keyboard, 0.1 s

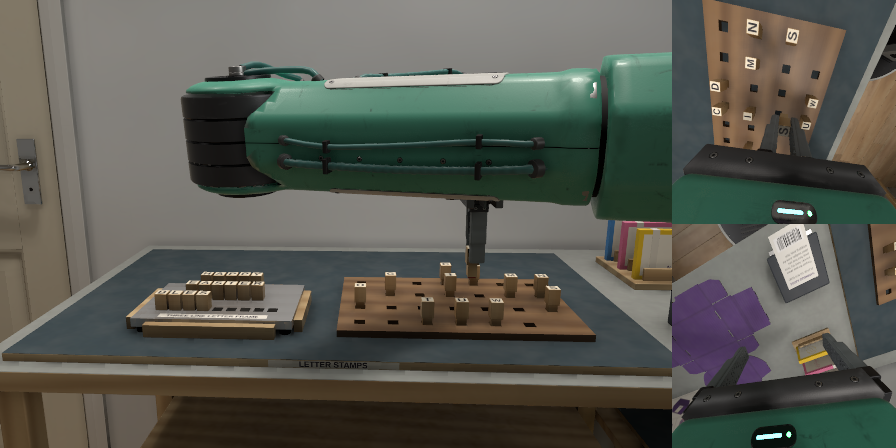R 619 74 780, 0 100 0, -95 0 30, 110. L 195 210 754, 1 100 0, -6 0 -100, 16. Base. Camera 320, 0 22 98, 100 1 0

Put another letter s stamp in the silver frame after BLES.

L> a23 s1 x16
